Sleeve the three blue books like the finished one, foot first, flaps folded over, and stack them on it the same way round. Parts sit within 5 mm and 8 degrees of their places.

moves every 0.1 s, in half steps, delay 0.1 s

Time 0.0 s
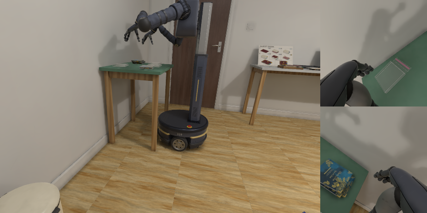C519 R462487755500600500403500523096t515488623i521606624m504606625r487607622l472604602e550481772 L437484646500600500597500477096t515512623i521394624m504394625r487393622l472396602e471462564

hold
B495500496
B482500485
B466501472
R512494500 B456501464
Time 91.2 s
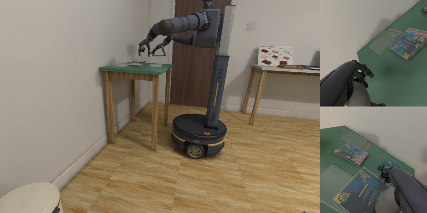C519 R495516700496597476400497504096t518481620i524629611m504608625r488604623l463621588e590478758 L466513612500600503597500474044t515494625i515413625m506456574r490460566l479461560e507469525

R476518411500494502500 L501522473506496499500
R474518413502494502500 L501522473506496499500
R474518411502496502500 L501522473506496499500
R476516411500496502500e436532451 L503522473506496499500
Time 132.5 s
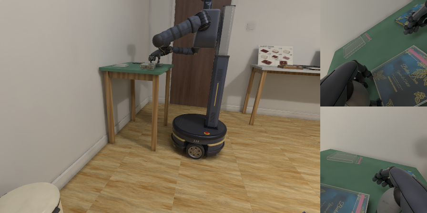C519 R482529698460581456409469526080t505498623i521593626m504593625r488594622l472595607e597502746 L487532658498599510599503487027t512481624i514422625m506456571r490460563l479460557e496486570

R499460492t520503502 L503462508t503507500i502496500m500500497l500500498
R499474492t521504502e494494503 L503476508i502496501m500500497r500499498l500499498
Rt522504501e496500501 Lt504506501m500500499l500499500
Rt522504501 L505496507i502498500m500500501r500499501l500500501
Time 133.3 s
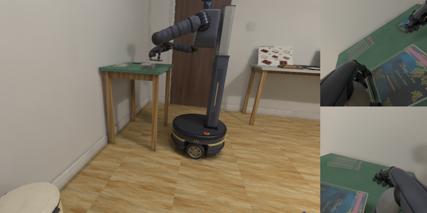C519 R482521698460581457409469526078t511500624i521593626m504593625r488594622l472595607e596498749 L487524657498600510599503487038t509489624i512415625m506456570r490459562l479461556e495483570

Rt524504499 Lr500500501l500500501
R499498492 L504500513i503499500r500500501l500500501
R500504500t524504499 L506506521m500500501l500500501
R500514512 L508516533r500500501
R502524524t523504499 L511528547
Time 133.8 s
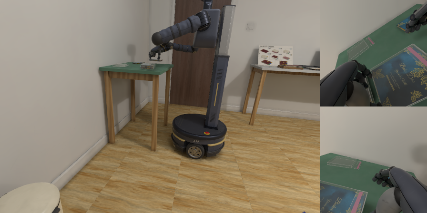C519 R482522699460581457408469526078t514501624i521593626m504593625r488594622l472595607e596497749 L487525658498600510599503487039t509489624i512414625m506456572r490459564l479461558e495483571

R503532530t523504499 L512534555e508514545
R503534530 L512534555e508512545
R502532522t523504500 L510532545
R500530510 L509528529
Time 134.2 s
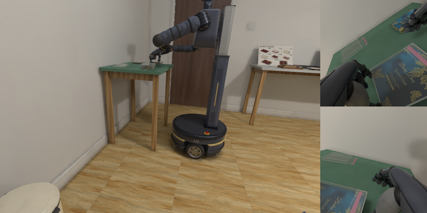C519 R483529708460581457408469525077t515501624i521593626m504593625r488594622l472595607e600494751 L488532666498600509599503487039t509489624i512414625m506456572r490459564l479461558e497486579

R498524502 L507524517
R497518496t522503499 L505518507
R498512498t520503499 L505514503
R498506502t517502499 L504508501
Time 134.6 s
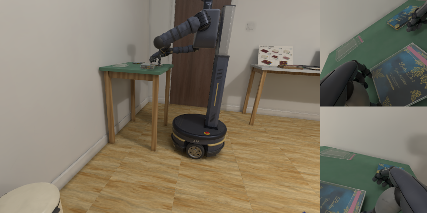C519 R484535711460581456408469526077t519501625i521593626m504593625r488594622l472595607e601494752 L488538669498600510599503487039t509489624i512414625m506456572r490459564l479461558e498489581

R499500506t514502499 L504502499
R499496508 L503498493
R500492510t510501499 L502496489
R500492510t505500500 L500494490m500500501
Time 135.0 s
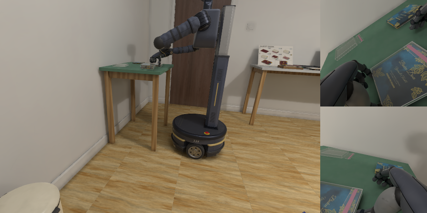C519 R484536714460580456409469527076t530502624i521593626m504593625r488594622l472595607e601492753 L489539667499599510599503486041t513491624i515413625m506456572r490459564l479461558e498489579

R501494506t501499500 L498494490
R501498504t493498501 Lt501502500i500499500m500500502r500500502l500500502
Rt487498501
Rt486499500 Lt500501500
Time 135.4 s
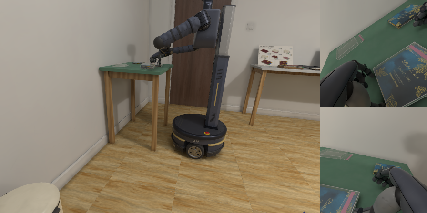C519 R484535715459580455409469527077t531501624i521593626m504593625r488594622l472595607e602492753 L489538666499599511599503486042t515493624i515413625m506457573r490459565l479461558e498489577

Rt489500500
hold
hold
R500498500
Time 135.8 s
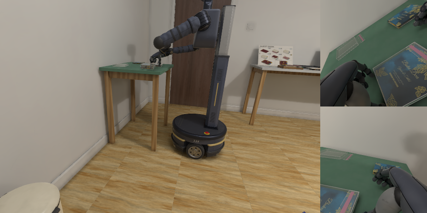C519 R484535715459580455409469528078t516500625i521593626m504593625r488594622l472595607e602492753 L489538666499599511599503486044t515493624i515413625m506456574r490459566l478461560e498489577

hold
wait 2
L486496490498498500500
L468490481494496499500e490480492
L450484470488494500500
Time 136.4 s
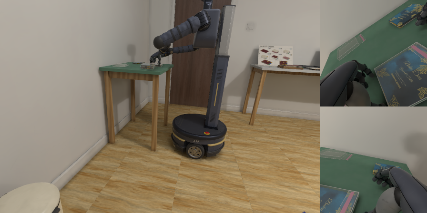C519 R484534715459580455409469528078t516500625i521593626m504593625r488594622l472595607e602492753 L487537665498600509599503487044t515493624i515413625m506457574r490459566l478461560e498489577

L443482464482494501500
L455486464476496502500
L472492469472498503500
L489500474476498502500
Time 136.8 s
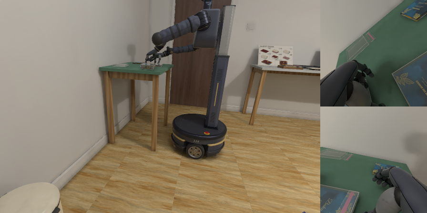C519 R484535715459580455409469527078t516500625i521593626m504593625r488594622l472595607e602491753 L476534657497600495600502490044t515493624i515413625m506456574r490459566l478461560e495483576

L496502476482500501500
L498502478488500500500
L499500482
hold
